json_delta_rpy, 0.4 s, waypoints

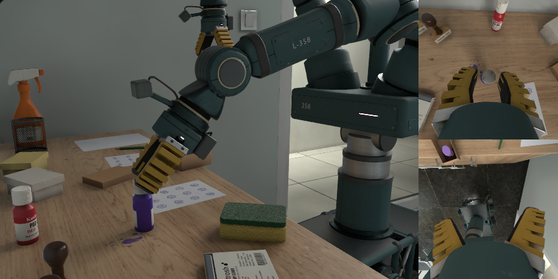R 465 -204 253, 0 0 -100, 0 -100 0, 87. L 852 170 86, 59 -20 -78, -32 -95 0, 38. Camera 1072 672 268, -54 -81 -23, -83 56 -2

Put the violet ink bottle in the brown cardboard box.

{"right": {"position": {"x": 0.0, "y": -0.1, "z": 0.0}}, "left": {"position": {"x": 2.5, "y": -1.4, "z": -11.0}, "rotation": {"roll": 0.0, "pitch": -0.1, "yaw": 0.0}, "grip": 0.42}}
